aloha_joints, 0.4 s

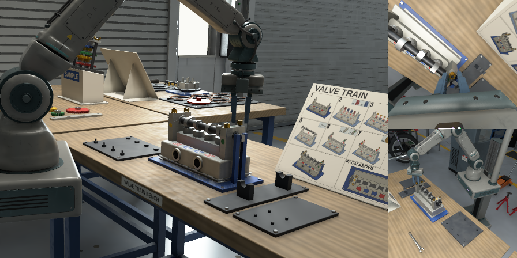R joints -3 33 3 88 -2 58 -58, 616 50 1000, 0 1 -100, 90 -43 0, 23. Torso joints 528. Base. Camera 50 -1123 1244, 34 92 -21, 94 -34 4
[-0.051, 0.580, 0.053, 1.544, -0.028, 1.014, -1.011, 0.21, 0.528, 0.000, 0.000, 0.000]

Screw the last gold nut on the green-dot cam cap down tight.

[0.109, 0.594, 0.282, 1.547, -0.175, 1.022, -1.857, 0.21, 0.528, 0.000, 0.000, 0.000]
